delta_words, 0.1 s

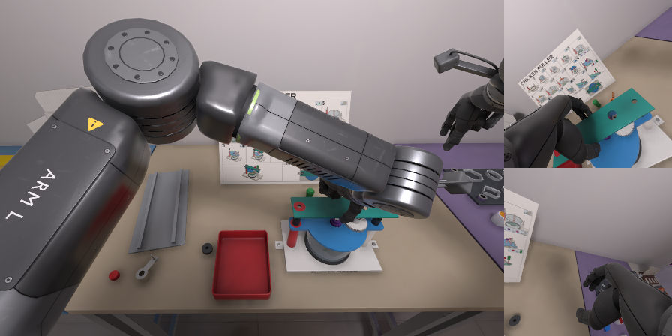R 433 262 396, 3 100 4, 57 -5 82, 40, tips 15 20 124, 24 74 126, 6 74 125, -10 40 66, -21 39 59. L 192 374 297, 1 100 5, 3 5 -100, 50, tips 14 -15 124, 24 -80 125, 6 -80 125, -10 -43 56, -22 -42 51. Base. Camera 546, 0 66 75, 100 0 0

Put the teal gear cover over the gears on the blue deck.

R right 0 open 1t500500500m500500500r500500500l500500500 L down 6 tipaway 0 close 15t501482497i500509499m500508498r500501500l500500500 B500500500
